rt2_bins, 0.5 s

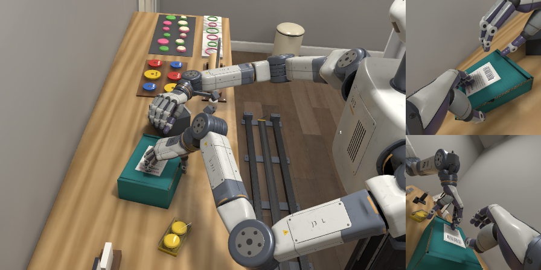R 600 -217 145, 32 72 -61, 25 56 79, 37, tips 15 21 125, 21 73 126, 4 73 126, -13 73 121, -27 76 110. L 575 -97 94, 3 -9 -100, -98 20 -5, 79, tips 15 0 124, 21 -94 125, 4 -95 126, -13 -94 122, -28 -95 107. Camera 510 754 893, -3 -78 -62, -100 -2 7

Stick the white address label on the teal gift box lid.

0 116 102 176 128 128 128 69 128 124 128 128 132 128 128 132 128 128 132 128 128 133 127 124 106 121 128 128 128 44 128 128 128 128 128 128 127 129 127 128 128 128 128 128 128
